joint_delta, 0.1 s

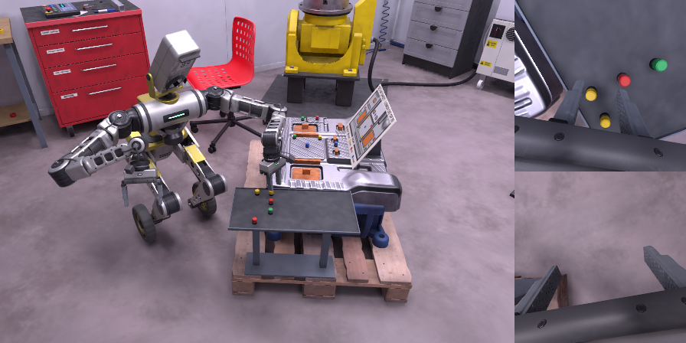R joints 63 64 -52 135 63 -110 89, 388 -283 613, 39 -23 -89, -50 -87 0, 110. L joints 77 43 -73 92 74 -95 60, 513 221 550, 13 3 -99, 25 -97 0, 43. Torso joints 12. Base. Camera 1522 -571 1505, -67 47 -57, 58 82 -1

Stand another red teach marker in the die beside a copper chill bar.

R497501499500497503500500 L517434482440493512479500 T502 B500500500
